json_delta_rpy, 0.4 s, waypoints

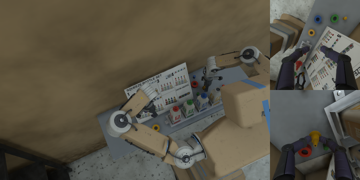R 421 -144 826, 1 0 -100, -87 50 0, 18, tips 0 -17 146, 0 17 147. L 332 305 1060, 0 0 -100, 87 50 0, 28, tips 0 22 146, 0 -22 146. Base. Camera -113 416 2286, 45 -7 -89, -40 -91 -13

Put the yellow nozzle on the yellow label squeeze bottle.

{"right": {"position": {"x": -33.4, "y": 3.6, "z": 142.5}, "rotation": {"roll": -0.1, "pitch": 0.2, "yaw": 0.0}, "grip": 0.02, "thumb": {"thumb_x": 0.0, "thumb_y": 4.4, "thumb_z": -1.6}, "index": {"index_x": 0.0, "index_y": -7.1, "index_z": -2.1}}, "left": {"thumb": {"thumb_x": 0.0, "thumb_y": 0.0, "thumb_z": -0.1}, "index": {"index_x": 0.0, "index_y": -0.1, "index_z": -0.1}}}
